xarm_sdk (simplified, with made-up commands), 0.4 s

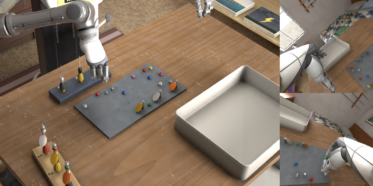R 660 -211 133, 5 6 -100, 97 -24 4, 2, tips 18 38 122, 19 65 124, 7 47 74, -10 44 66. L 678 135 323, 0 0 -100, -100 0 0, 104, tips 9 10 133, 25 -112 135, 6 -113 135, -11 -113 131. Camera 1686 -809 1203, -58 43 -69, 56 83 5
right.set_servo_cartesian([660.3, -211.4, 132.6, 177.9, -3.9, 76.2])
right.set_gripper_position(12)
right.move_thumb(17.7, 38.4, 122.1)
right.move_index(18.6, 65.4, 123.6)
right.move_middle(6.6, 47.0, 73.6)
right.move_ring(-10.5, 44.3, 65.8)
left.set_servo_cartesian([677.9, 135.1, 322.9, 179.8, 0.0, -90.0])
left.set_gripper_position(850)
left.move_thumb(8.8, 10.0, 133.1)
left.move_index(24.9, -112.5, 134.8)
left.move_middle(6.5, -112.6, 135.3)
left.move_ring(-11.3, -113.2, 131.3)

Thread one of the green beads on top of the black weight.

right.set_servo_cartesian([579.7, -222.3, 158.8, 178.4, -3.9, 92.8])
right.set_gripper_position(0)
right.move_thumb(17.6, 41.3, 121.4)
right.move_index(18.9, 62.6, 122.7)
right.move_middle(6.5, 46.9, 74.3)
right.move_ring(-10.5, 44.4, 65.8)
left.set_servo_cartesian([677.8, 135.0, 323.0, 179.9, 0.0, -90.0])
